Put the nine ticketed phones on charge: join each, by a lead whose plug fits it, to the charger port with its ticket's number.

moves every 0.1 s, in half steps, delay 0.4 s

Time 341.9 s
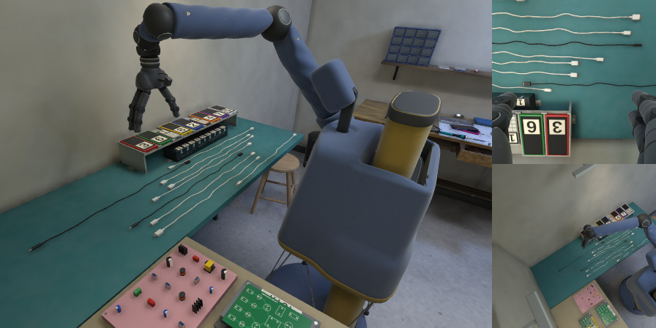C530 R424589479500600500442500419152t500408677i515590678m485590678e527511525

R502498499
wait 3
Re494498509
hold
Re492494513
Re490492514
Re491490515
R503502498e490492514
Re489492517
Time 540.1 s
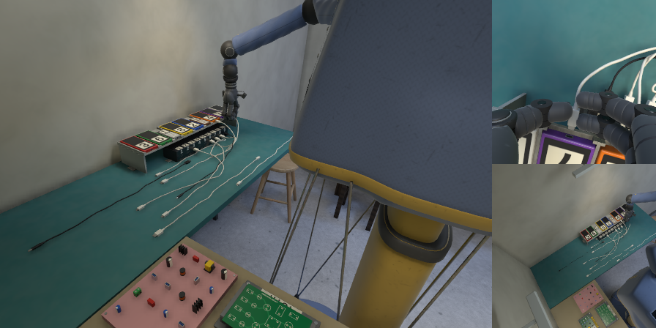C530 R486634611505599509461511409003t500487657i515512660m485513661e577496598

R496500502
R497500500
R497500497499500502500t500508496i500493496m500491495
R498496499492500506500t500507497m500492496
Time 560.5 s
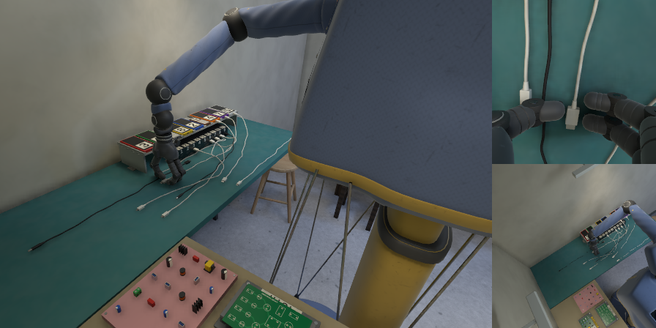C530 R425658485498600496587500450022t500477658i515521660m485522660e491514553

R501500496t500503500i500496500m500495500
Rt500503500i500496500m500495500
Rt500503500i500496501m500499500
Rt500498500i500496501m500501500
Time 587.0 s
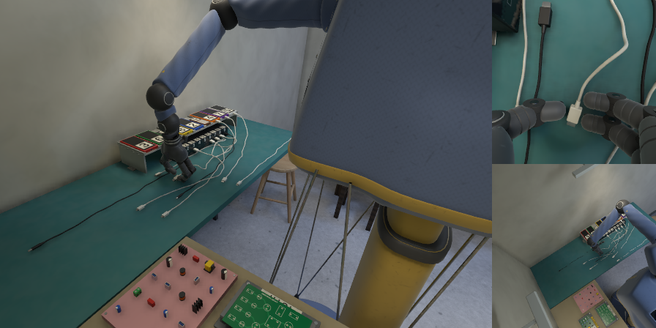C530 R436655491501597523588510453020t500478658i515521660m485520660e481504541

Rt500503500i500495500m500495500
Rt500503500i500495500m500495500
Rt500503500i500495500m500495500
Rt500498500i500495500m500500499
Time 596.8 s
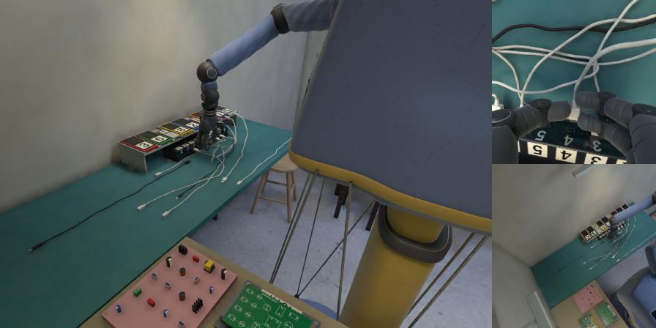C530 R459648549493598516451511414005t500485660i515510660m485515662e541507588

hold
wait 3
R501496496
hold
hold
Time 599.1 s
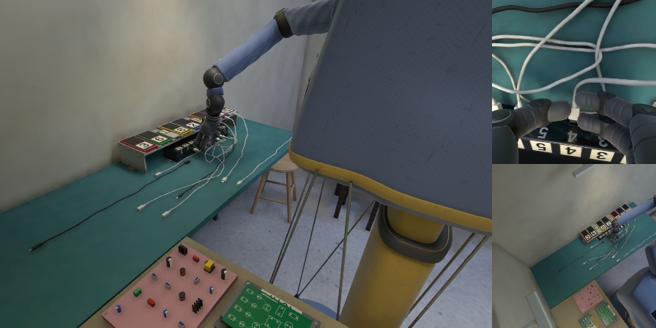C530 R458651551480595525444510418005t500485660i515510660m485515662e545511589

R494500501
R497500500
R498498499
R498498499
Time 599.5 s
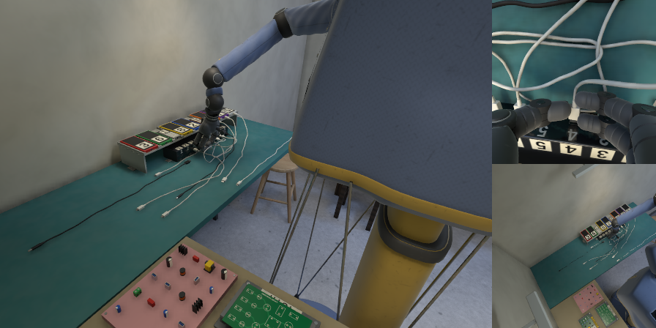C530 R457651551480595525444510418005t500485660i515510660m485515662e545511589

R496498502
R495498503
hold
hold
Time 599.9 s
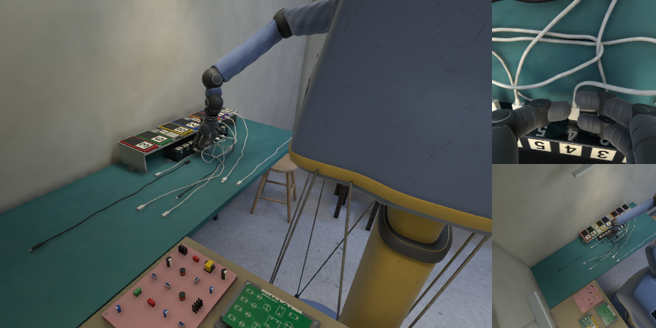C530 R456651552480595525444510418005t500485660i515510660m485515662e544511589

hold
hold
hold
hold
hold
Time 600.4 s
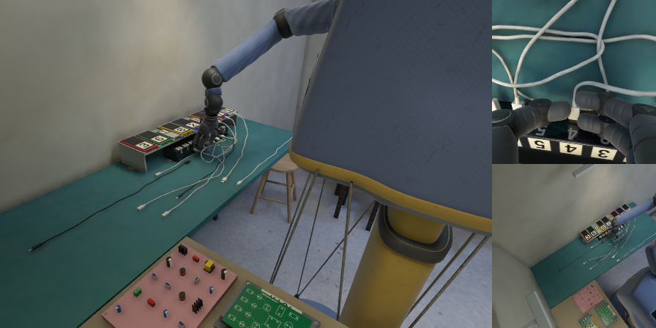C530 R455651552480595525444510418005t500485660i515510660m485515662e544511589

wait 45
R498498499
hold
hold
hold
hold
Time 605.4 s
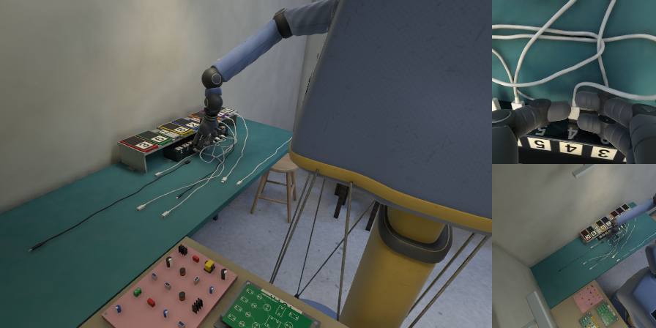C530 R455651552480595525444510418005t500485660i515510660m485515661e544511589

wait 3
R498496499498500499500
R497494500497500497500t500517489i500488493m500484492e496492499
R496494502496500499500t500518488i500487492m500484491e500492500
R496496502496500499500e510504503
R496498502503500497500e494506498
R494498501507500495500e476502491
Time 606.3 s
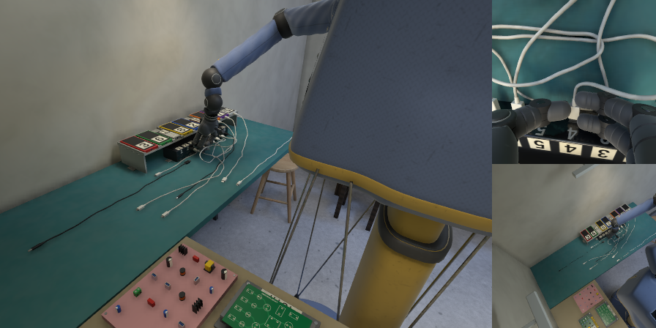C530 R455651552480595524444509418005t500485660i515510660m485515661e544510589

R493498502e485498496
R493498502499502502500
hold
R495498503499500502500
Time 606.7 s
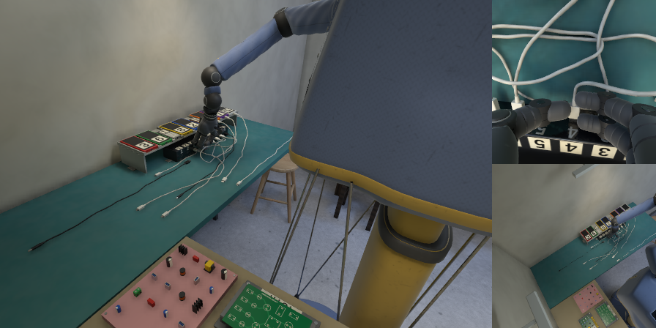C530 R455651552482595524445510417005t500485660i515510660m485515661e542510588

hold
hold
R493498502504500498500t500520486i500485491m500481490
R492498501509502495500t500521485i500484490m500481489
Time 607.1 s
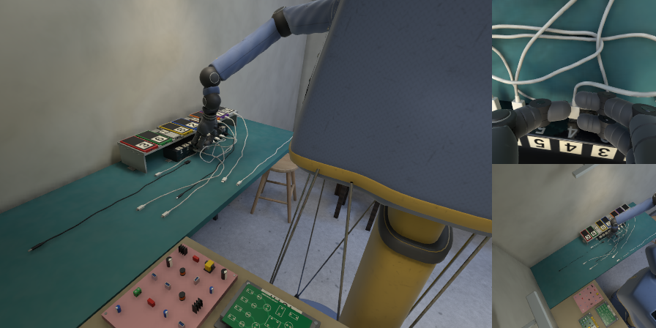C530 R455651552482596524444510418005t500485660i515510660m485515661e543510589

R492498501511502493500
R492498501509502495500
R493498502500502500500
R495498503493502505500
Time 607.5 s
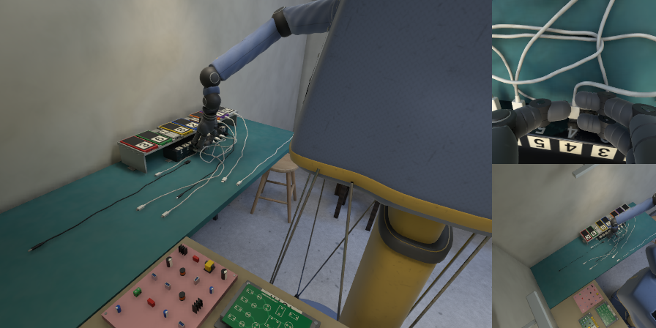C530 R455651552483595524445511418005t500485660i515510660m485515661e542510588

R496498505496500505500
R495498503502500501500
R493496502503500500500
hold
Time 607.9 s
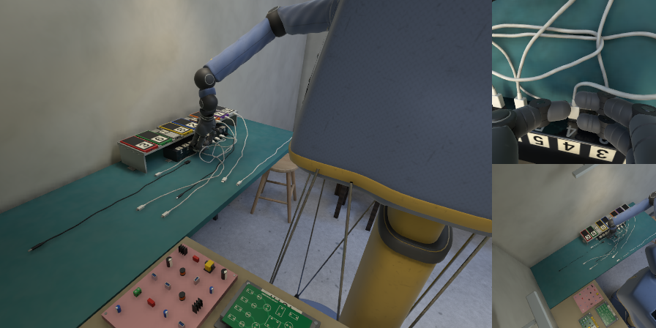C530 R455651552486595529444516419005t500485660i515510660m485515661e537510586

hold
R495498503499500502500
R493498505497500503500
R492498504
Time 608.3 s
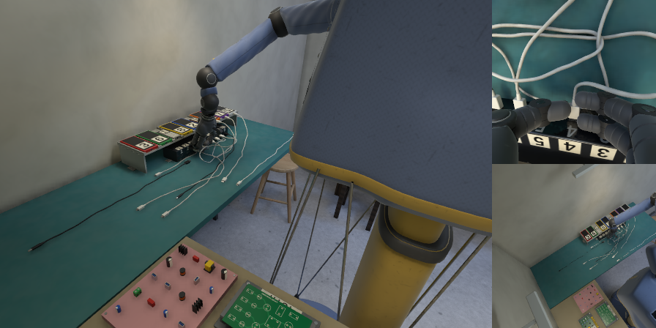C530 R455651552485595528444515418005t500485660i515510660m485515661e538510587

R491498505503500500500
R488498505
R488498505499502502500
R491498505
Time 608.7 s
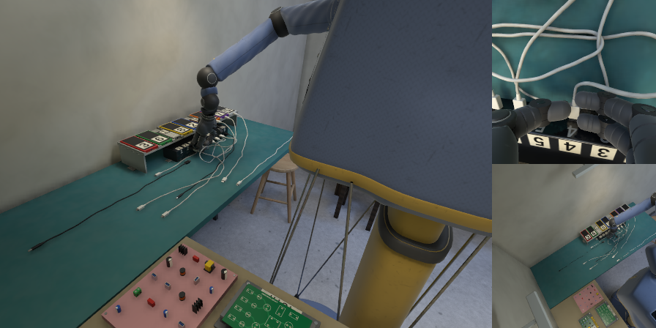C530 R455651552484595526444513418005t500485660i515510660m485515661e540510587

hold
R495498503
hold
hold
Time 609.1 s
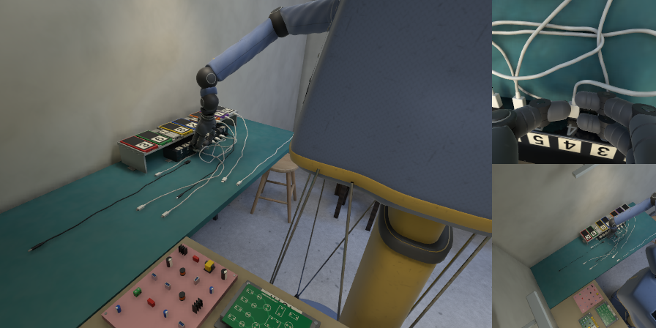C530 R454651553484595527444513418005t500484660i515510661m485515661e539511587

R500498500
R503498497500500500500t500516489i500489493m500486493
R503498497497500500500t500505495i500500496m500496496
R503498497496498502500t500497499i500507499m500503499
R503502497492496504500t500495499i500509499m500504499
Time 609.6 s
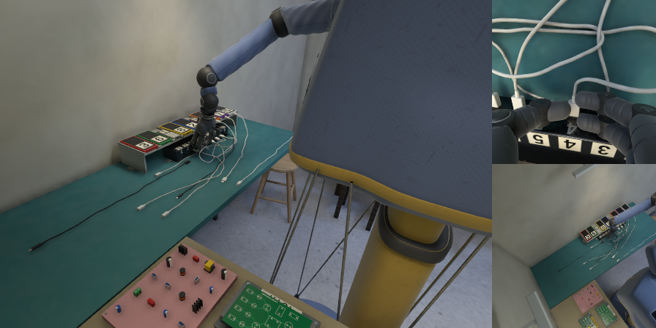C530 R454651553484595526444513418005t500485660i515510661m485515661e540511587

R504502495487494503500t500495499i500509501e537502515
R504502498486492504500i500508501
R503500497486492504500t500499500
Ri500503501
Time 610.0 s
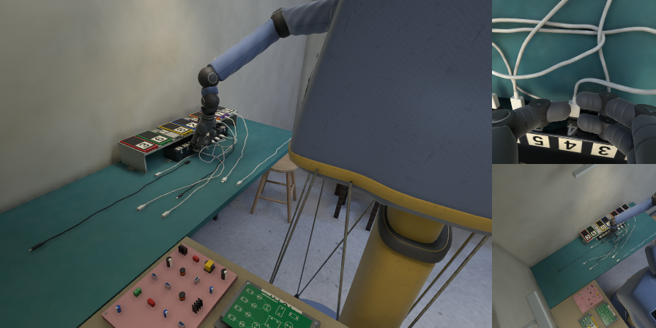C530 R454651553482596524445510417008t500484659i515513659m485516660e542511588

R501498498496498502500i500500501
Rt500501500i500498500
Ri500497500m500499500
hold
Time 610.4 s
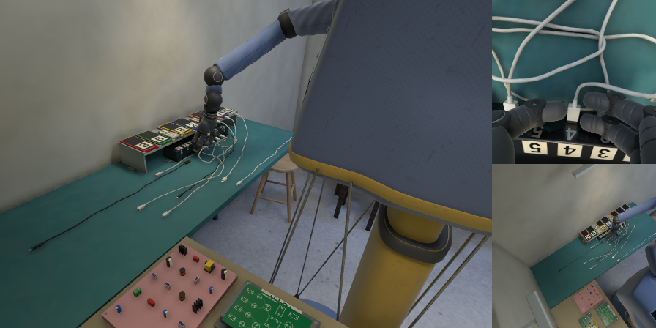C530 R454652553479597513449501414018t500480659i515521660m485519660e550511591

hold
hold
R501498496t500504500i500496500m500496500
Ri500495500m500495500
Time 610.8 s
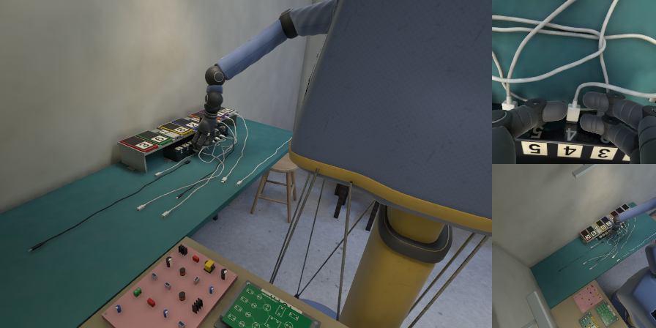C530 R454652553479597512449499414016t500480659i515520660m485519660e551511592

Rt500504500i500495500m500495500
Rt500499500i500495500m500500499
Ri500494499m500501499
Ri500494499
Ri500494499
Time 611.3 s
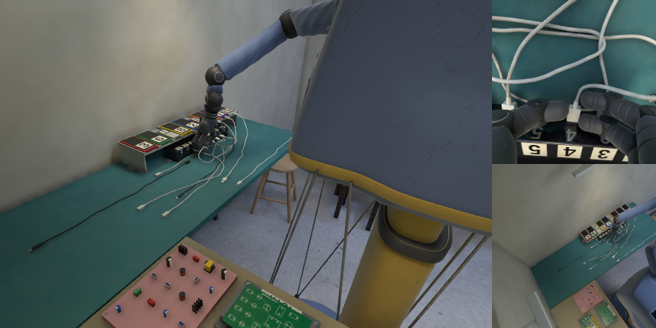C530 R454652552478597512449499414010t500483659i515516661m485516660e551511592

Ri500494499
Ri500494499
Rt500504498i500497498m500498499
Rt500510495i500493495m500493497
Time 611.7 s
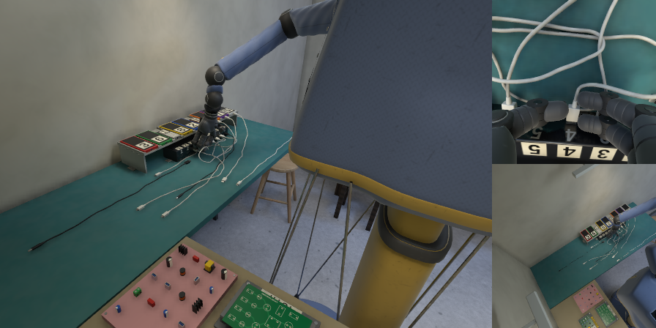C530 R454652552478597512449499414010t500481659i515512661m485516660e551511592

Rt500515492i500489493m500489495
Rt500515491i500488492m500490495
Rt500515492i500488493
hold
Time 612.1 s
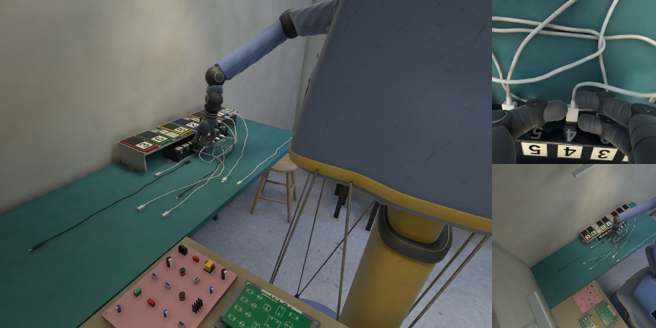C530 R454652552479597512449499414009t500481659i515510661m485515659e551511592

Ri500488493m500489495
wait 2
R498498499497498500500t500519489i500484491m500486493
R497498500496498502500t500520488i500484490m500485492
R493498502497500503500
R489498504t500520487i500483490m500484492
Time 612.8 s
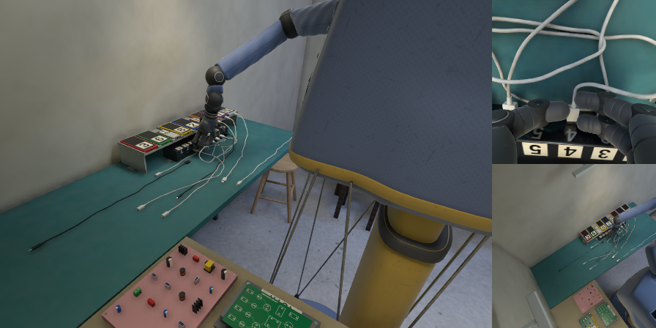C530 R454652552478597512449499414006t500483659i515510660m485514659e551511592

R486498504499500502500
R485498506
R485498506
R489498504
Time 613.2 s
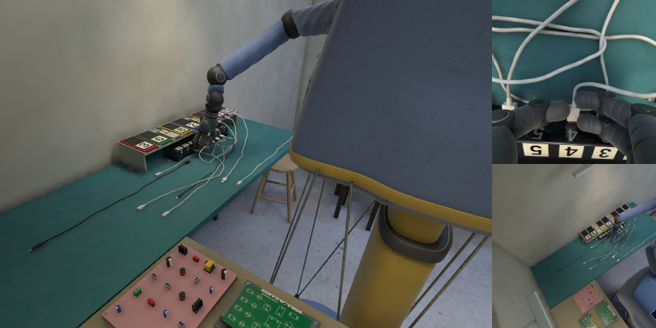C530 R454652553477597510450497414006t500484659i515509661m485515660e553512592

hold
hold
R497498500t500518489i500486491m500486493
R503498497t500509494i500496495m500493496e500498500
